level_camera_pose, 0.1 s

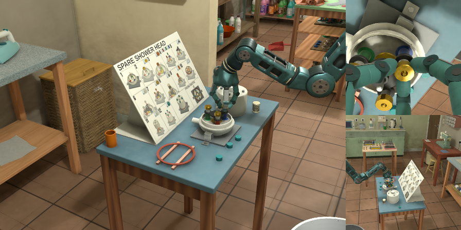R 177 661 1263, 0 100 0, 84 0 -55, 17, tips 0 -17 151, 16 9 152, -13 7 151. Base. Camera 766, -1 48 88, 100 2 0
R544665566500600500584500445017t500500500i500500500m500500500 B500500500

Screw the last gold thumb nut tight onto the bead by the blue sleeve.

R544665566500600500565500424002t500522487i469482478m528484479
